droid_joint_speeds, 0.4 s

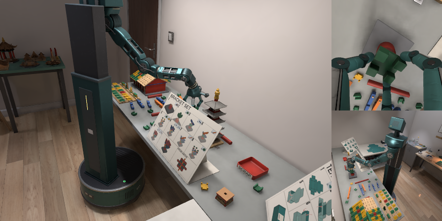R joints 83 41 53 30 -67 130, 200 -554 108, 0 0 -100, -79 61 0, 61, tips 0 -37 152, 34 20 152, -34 20 152. Torso joints 704. Base. Camera -997 -1025 729, 78 43 -45, 51 -86 5

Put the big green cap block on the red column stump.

[0.00, 0.01, -0.08, 0.01, 0.07, -0.03, 0.69, 0.000, 0.000, 0.000, -0.002, 0.000, 0.000, 0.002, 0.000, 0.000, 0.000, 0.000, 0.000, 0.000]
